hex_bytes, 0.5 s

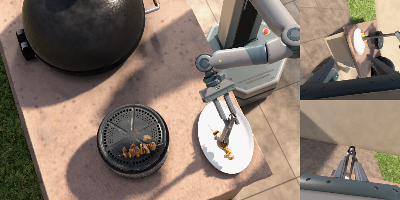R 231 1678 519, 40 42 -81, -90 0 -44, 27. L 718 1768 671, -70 71 -11, -70 -71 -11, 128. Camera 2080, -5 94 35, 100 5 0

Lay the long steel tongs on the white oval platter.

64B8038D4800800800DC1800800800800800800000
